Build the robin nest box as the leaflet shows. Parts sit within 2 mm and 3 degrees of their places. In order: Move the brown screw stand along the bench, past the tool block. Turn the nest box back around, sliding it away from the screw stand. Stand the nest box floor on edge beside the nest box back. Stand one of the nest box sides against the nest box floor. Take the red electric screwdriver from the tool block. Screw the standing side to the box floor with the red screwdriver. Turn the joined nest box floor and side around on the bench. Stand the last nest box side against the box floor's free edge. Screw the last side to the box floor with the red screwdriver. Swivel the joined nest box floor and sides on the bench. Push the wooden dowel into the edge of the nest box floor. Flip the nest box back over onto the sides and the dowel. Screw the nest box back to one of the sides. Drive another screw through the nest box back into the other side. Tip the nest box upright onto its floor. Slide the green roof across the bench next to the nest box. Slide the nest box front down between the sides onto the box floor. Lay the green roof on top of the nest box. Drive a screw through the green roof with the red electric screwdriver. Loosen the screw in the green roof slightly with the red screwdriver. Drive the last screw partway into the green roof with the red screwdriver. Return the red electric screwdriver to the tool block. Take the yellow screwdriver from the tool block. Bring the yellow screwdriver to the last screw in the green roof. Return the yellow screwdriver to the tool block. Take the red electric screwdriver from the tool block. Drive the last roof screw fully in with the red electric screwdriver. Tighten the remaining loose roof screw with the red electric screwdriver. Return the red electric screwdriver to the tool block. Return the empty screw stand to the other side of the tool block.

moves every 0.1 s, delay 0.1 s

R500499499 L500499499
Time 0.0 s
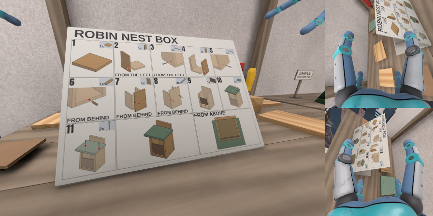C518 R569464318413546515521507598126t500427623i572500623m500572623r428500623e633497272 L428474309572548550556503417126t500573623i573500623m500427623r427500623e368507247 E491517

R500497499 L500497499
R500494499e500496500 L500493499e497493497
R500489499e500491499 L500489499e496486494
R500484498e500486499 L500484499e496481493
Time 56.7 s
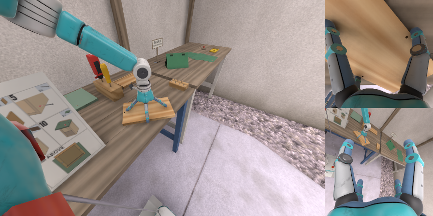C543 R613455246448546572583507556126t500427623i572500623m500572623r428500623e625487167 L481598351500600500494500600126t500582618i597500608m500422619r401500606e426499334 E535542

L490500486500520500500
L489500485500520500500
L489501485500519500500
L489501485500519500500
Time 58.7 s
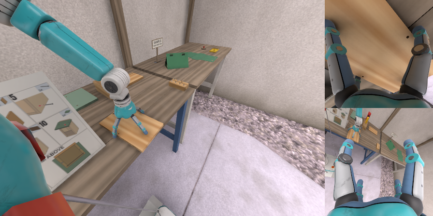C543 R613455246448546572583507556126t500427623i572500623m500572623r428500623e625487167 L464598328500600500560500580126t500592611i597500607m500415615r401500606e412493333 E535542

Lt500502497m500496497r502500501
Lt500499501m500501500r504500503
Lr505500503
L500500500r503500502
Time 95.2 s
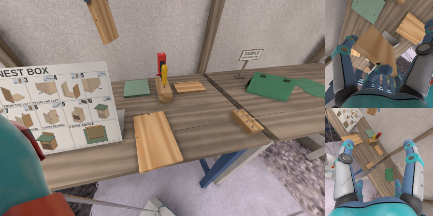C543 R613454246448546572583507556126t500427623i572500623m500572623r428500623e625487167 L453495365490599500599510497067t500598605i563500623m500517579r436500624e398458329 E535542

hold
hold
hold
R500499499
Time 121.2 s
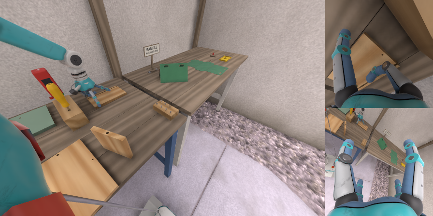C543 R613454246448546572583507556126t500427623i572500623m500572623r428500623e625487167 L406594370500600500431500428061t500477585i578500621m500402607r422500621e387493319 E535542

L500504499
L500502499
hold
hold
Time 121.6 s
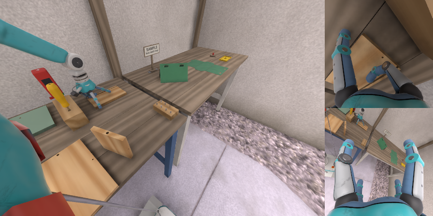C543 R613454246448546572583507556126t500427623i572500623m500572623r428500623e625487167 L406596370500600500431500428061t500477585i578500621m500402607r422500621e388494319 E535542

hold
L500500500
L500501500
L500502500
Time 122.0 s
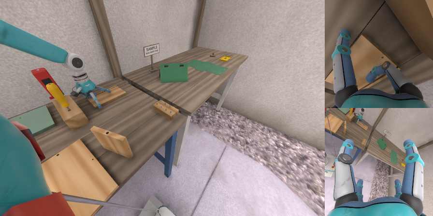C543 R613454246448546572583507556126t500427623i572500623m500572623r428500623e625487167 L406596370500600500431500428061t500477585i578500621m500402607r422500621e388494319 E535542

L499502500
L500502499
L500502499
L500502499
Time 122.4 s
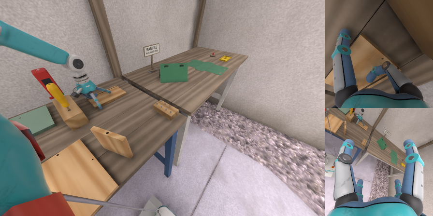C543 R613454246448546572583507556126t500427623i572500623m500572623r428500623e625487167 L406598370500600500431500428061t500477585i578500621m500402607r422500621e388495319 E535542

hold
L500499500i499500500m500502501
Lm500503502
Lm500504503
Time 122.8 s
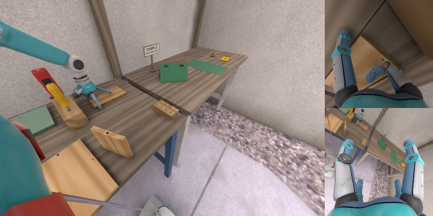C543 R613454246448546572583507556126t500427623i572500623m500572623r428500623e625487167 L406598370500600500431500428061t500477585i578500621m500402607r422500621e389496319 E535542

L499499499
Lm500499500
Lm500497498
Lm500496497
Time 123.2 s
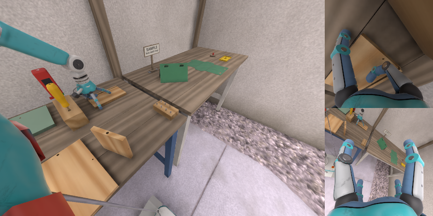C543 R613454246448546572583507556126t500427623i572500623m500572623r428500623e625487167 L406598370501600500431500428060t500477585i577500621m500403607r422500621e388495319 E535542

L500498500m500499499
L500497500i501500500m500501500
hold
hold
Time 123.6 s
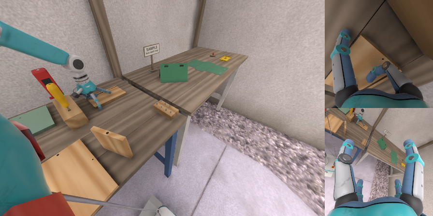C543 R613454246448546572583507556126t500427623i572500623m500572623r428500623e625487167 L406598370500600500431500428062t500477585i578500621m500402606r422500621e388495319 E535542

Lm500498498
Li499500500
Li494500502r505500502
Li490500503m500498498r510500503
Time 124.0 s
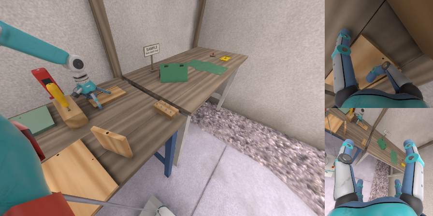C543 R613454246448546572583507556126t500427623i572500623m500572623r428500623e625487167 L406597370500600500431500428060t500477585i578500621m500403608r422500621e388495319 E535542

Li488500503r512500503
Li488500502r511500502
Li487500502r513500502
L500499499i484500502r515500502
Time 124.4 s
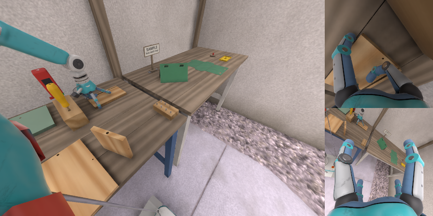C543 R613454246448546572583507556126t500427623i572500623m500572623r428500623e625487167 L406597370500600500431500428060t500477585i566500624m500403608r434500624e388495319 E535542

Li481500501r517500501
Li479500502r519500502
Li476500502r523500502
Li473500502r527500502
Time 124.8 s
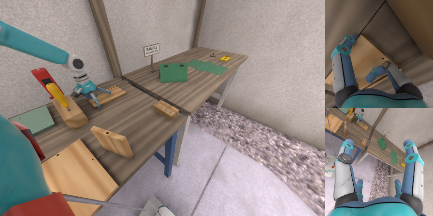C543 R613454246448546572583507556126t500427623i572500623m500572623r428500623e625487167 L406597370500600500431500428060t500477585i564500623m500403608r435500623e388495319 E535542

hold
hold
hold
L501495499
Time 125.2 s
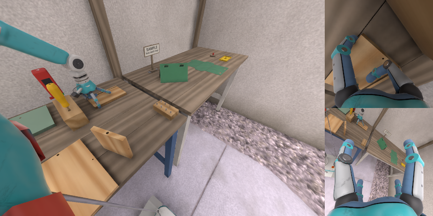C543 R613454246448546572583507556126t500427623i572500623m500572623r428500623e625487167 L406597370500600500431500428060t500477585i563500623m500403608r436500623e388495319 E535542

L503488499
L507478499501500500500
L511470500502501499500
L515463501504501498500
